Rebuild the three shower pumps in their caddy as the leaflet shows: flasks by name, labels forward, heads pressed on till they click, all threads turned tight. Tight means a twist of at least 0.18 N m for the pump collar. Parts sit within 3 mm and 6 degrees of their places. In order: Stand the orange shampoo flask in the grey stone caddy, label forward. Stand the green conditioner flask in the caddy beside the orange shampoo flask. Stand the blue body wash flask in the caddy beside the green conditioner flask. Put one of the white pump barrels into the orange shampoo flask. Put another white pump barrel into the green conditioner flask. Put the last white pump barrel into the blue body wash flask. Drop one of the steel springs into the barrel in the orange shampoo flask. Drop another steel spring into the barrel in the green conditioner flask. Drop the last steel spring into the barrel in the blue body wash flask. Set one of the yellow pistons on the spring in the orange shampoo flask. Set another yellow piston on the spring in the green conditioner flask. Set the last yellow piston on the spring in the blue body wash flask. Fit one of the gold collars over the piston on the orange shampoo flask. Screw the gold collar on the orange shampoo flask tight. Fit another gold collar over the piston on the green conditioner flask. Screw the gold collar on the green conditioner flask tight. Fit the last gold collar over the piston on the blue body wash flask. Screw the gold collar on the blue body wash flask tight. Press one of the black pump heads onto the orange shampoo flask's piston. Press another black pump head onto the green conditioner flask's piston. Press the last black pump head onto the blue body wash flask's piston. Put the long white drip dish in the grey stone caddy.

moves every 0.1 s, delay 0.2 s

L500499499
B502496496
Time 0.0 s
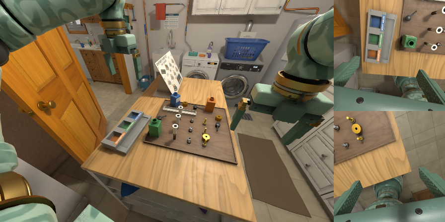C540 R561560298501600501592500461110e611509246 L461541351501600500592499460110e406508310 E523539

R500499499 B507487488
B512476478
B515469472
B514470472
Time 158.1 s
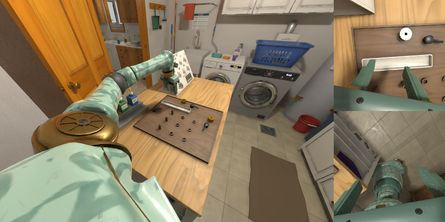C540 R589560255501600500557500418110e603509184 L513593413520596519571499430053e449551353 E555539

L532530514504487498500
L519526509503493499500
L508518505502497500500
L500508502502499500500
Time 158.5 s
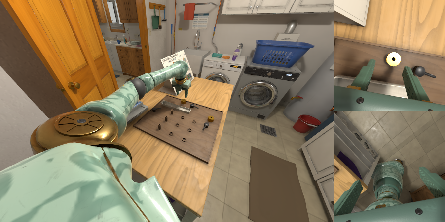C540 R589560255501600500557500418110e603509184 L529605419518595527585499448053e468556353 E555539

hold
L499499500
hold
L500500500
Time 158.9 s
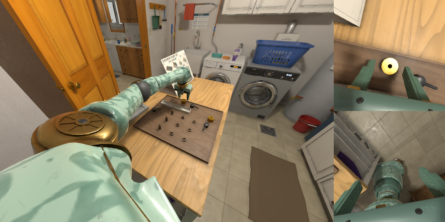C540 R589560255501600500557500418110e603509184 L532610420517594530587500450053e471559352 E555539

L502504501
L504509502
L503516502
L501519501
L499513500
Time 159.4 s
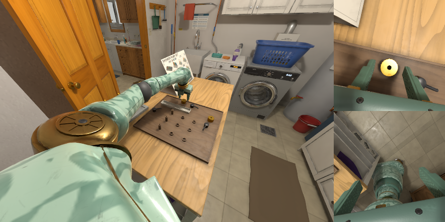C540 R589560255501600500557500418110e603509184 L533612421517594530587500450053e473559352 E555539

L499504500
hold
L500499499500500500480
hold
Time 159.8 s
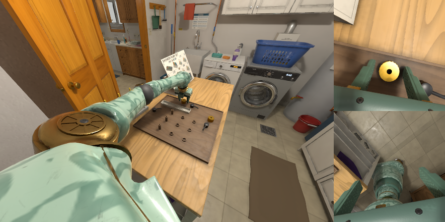C540 R589560255501600500557500418110e603509184 L533618421517594530587500450053e474561351 E555539

hold
hold
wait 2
L499487500500500500497
L497473499
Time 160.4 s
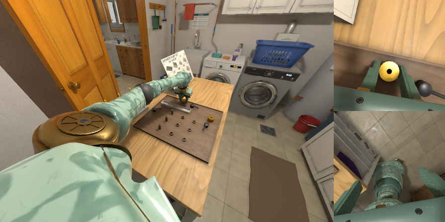C540 R589560255501600500557500418110e603509184 L533618421517594530587500450035e474561351 E555539

L489462497
L479459494
L468461492
L461465491
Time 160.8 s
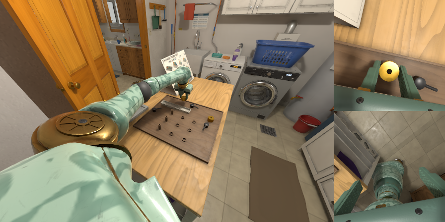C540 R589560255501600500557500418110e603509184 L531609421517594530587500450035e470558353 E555539

L456469489
L453472488
L450474488
L450476488
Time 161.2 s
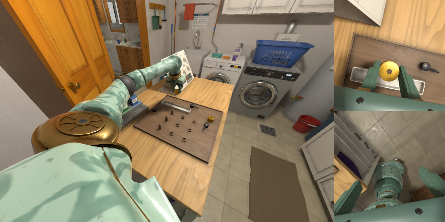C540 R589560255501600500557500418110e603509184 L516594417517594530587500450035e453553353 E555539

L449478488
L449479488499500500500
L448480487
L448481487
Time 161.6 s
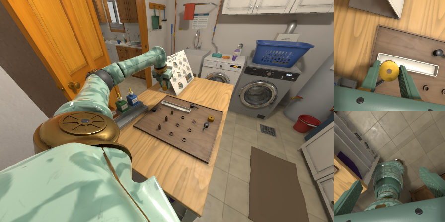C540 R589560255501600500557500418110e603509184 L496584413517594531587500450035e433545348 E555539

L447482487e464481475
L447484487
L447485487
L446486487499500500500
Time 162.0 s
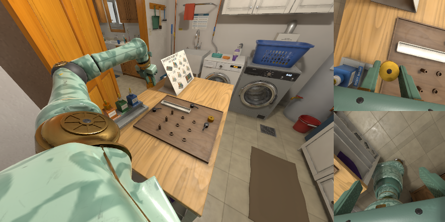C540 R589560255501600500557500418110e603509184 L475576408517594530587500450035e417536339 E555539

L447488487
L447493487e477494471
L450500487e480499473
L455507489
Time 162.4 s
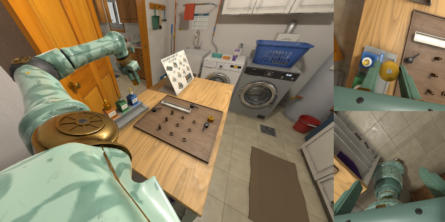C540 R589560255501600500557500418110e603509184 L453570403517594530587500450035e404530326 E555539

L468513492
L481516495
L492514498
L497510499
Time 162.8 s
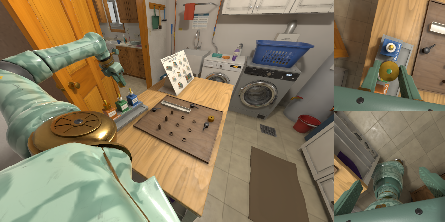C540 R589560255501600500557500418110e603509184 L435572399518594530587500450035e397530316 E555539

hold
hold
hold
L495503488
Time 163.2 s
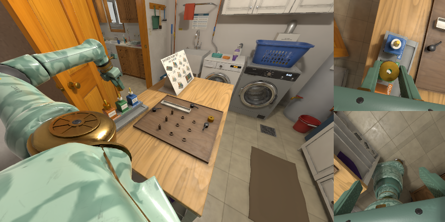C540 R589560255501600500557500418110e603509184 L433577398517594530587500450035e396531314 E555539

L492508479
L493517482
L497523492499500500500e496509495
L500521499
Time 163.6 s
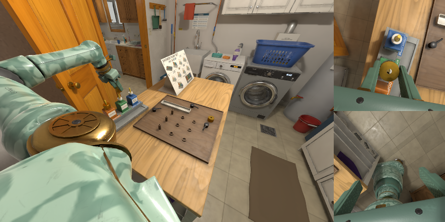C540 R589560255501600500557500418110e603509184 L431578394517594530587500450035e394531310 E555539

L500513501
L500508500
L500507499
L500510499
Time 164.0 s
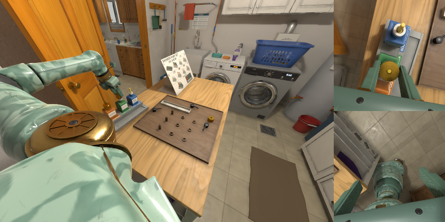C540 R589560255501600500557500418110e603509184 L430587392517594529587500450035e393534309 E555539

L500511499
L500508500
hold
hold
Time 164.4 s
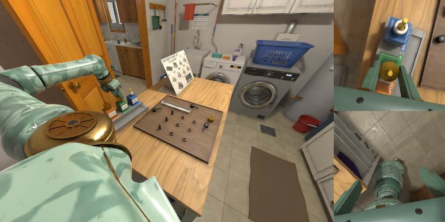C540 R589560255501600500557500418110e603509184 L430590392517594529587500450035e393535309 E555539

hold
L500501500500500500513
hold
hold
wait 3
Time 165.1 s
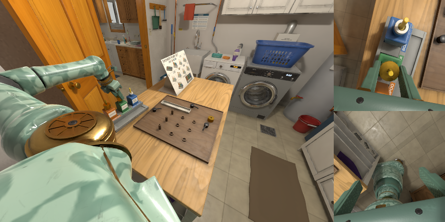C540 R589560255501600500557500418110e603509184 L430591393517594530587500450034e393535309 E555539

L500499499499500500500
L500499499494500503500
L499499499489500506500
L499500499487500508500
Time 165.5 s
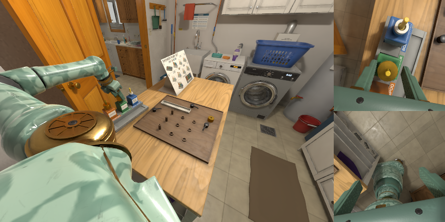C540 R589560255501600500557500418110e603509184 L430591392517594529587500450047e393535309 E555539

L499500499486500508500
L499500498486500508500
L499500499487500508500
L499500499492500505500
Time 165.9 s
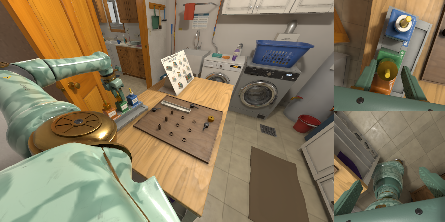C540 R589560255501600500557500418110e603509184 L430591392507599512587500450047e398531318 E555539

hold
hold
L500500499500500500500
L500500500500497500500e500503501
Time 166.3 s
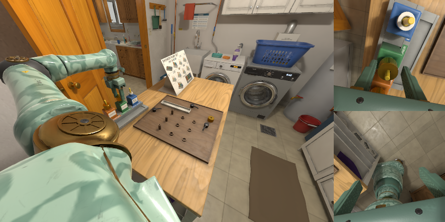C540 R589560255501600500557500418110e603509184 L430592391500600500587500450047e403530324 E555539

L500500500500480500500e501501502
L500499500500463500500
L499499500501453500500
L500499500501452500500
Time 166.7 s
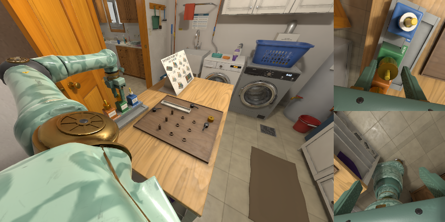C540 R589560255501600500557500418110e603509184 L430592392500600500591500460047e403530324 E555539

L500499500501451500500e503490501
L500499499500452500500
L500499499500452500500
L500499500501451500500e503491500
